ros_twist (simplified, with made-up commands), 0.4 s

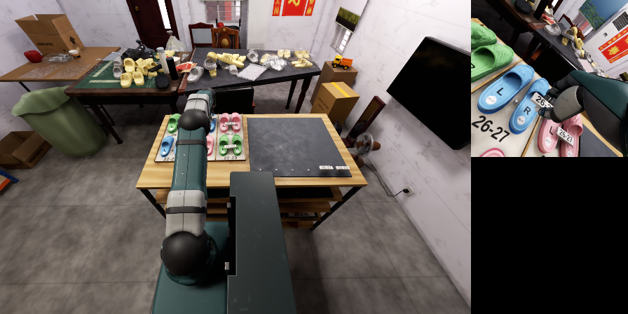R 95 -774 104, 0 0 -100, 2 -100 0, 15, tips 15 31 124, 21 61 125, 5 62 125. Base. Head -90 50. Camera -59 96 746, 0 -64 -77, -100 0 0

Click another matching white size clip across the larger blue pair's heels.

twist: {linear: {x: 0.000, y: 0.000, z: 0.000}, angular: {x: 0.00, y: 0.00, z: 0.00}}
gripper: {position: 0.000}
thumb: {thumb_x: 0.000, thumb_y: 0.000, thumb_z: 0.000}
index: {index_x: 0.000, index_y: 0.000, index_z: 0.000}
middle: {middle_x: 0.000, middle_y: 0.000, middle_z: 0.000}
cmd_vel: {linear: {x: 0.113, y: 0.000}, angular: {z: -0.011}}
head: {pan: 0.00, tilt: 0.00}
